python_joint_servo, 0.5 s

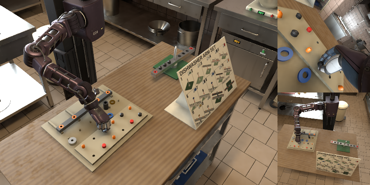R joints 104 81 -124 90 67 -34 25, 493 -473 35, 3 -14 -99, 100 -5 3, 11, tips 13 28 104, 20 52 106, 5 50 105, -8 34 54, -18 32 48. Torso joints 671. Base. Camera 981 -1005 913, -37 64 -68, 86 51 1
arm.servo_j([1.808, 1.408, -2.171, 1.579, 1.174, -0.593, 0.443])
arm.gripper.move(0.011)
arm.move_thumb(0.013, 0.028, 0.104)
arm.move_index(0.020, 0.052, 0.106)
arm.move_middle(0.005, 0.050, 0.105)
arm.move_ring(-0.008, 0.034, 0.054)
arm.move_little(-0.018, 0.032, 0.048)
torso.move(0.671)
base.move(0.000, 0.000, 0.000)

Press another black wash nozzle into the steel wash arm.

arm.servo_j([1.870, 1.421, -2.103, 1.710, 1.120, -0.758, 0.525])
arm.gripper.move(0.000)
arm.move_thumb(0.014, 0.044, 0.099)
arm.move_index(0.019, 0.045, 0.103)
arm.move_middle(0.005, 0.043, 0.102)
arm.move_ring(-0.008, 0.034, 0.050)
arm.move_little(-0.017, 0.032, 0.046)
